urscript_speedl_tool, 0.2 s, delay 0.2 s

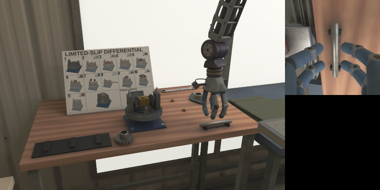R 275 434 879, 3 99 -15, -24 15 96, 30, tips 18 -23 147, 18 23 146, -18 23 146, -18 -23 146. Base. Camera 496, -1 37 93, 100 2 0

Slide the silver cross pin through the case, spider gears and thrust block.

speedl(in_tool([0.000, 0.011, 0.067, 0.00, 0.00, 0.00]), a=5)
rq_move(194)
set_thumb([0.000, 0.000, 0.000])
set_index([0.000, 0.000, 0.000])
set_middle([0.000, 0.000, 0.000])
set_ring([0.000, 0.000, 0.000])
set_base([0.000, 0.000, 0.00])
